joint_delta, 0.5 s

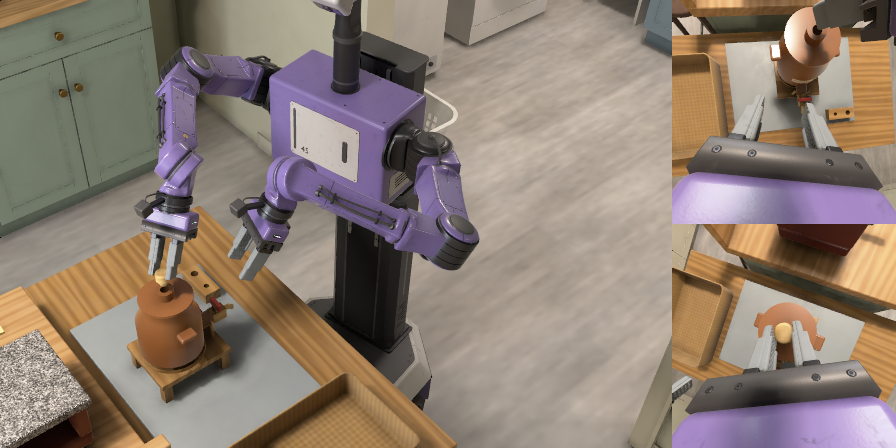R joints 124 2 60 58 97 73 13, 667 24 299, 48 15 -86, 29 -96 0, 25. L joints 92 46 114 104 49 105 -4, 560 132 300, 45 -25 -86, -47 -88 0, 53. Torso joints 702. Base. Camera 1444 995 1498, -60 -44 -66, -60 80 2

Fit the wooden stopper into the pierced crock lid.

R496503499507497491509475 B500500500
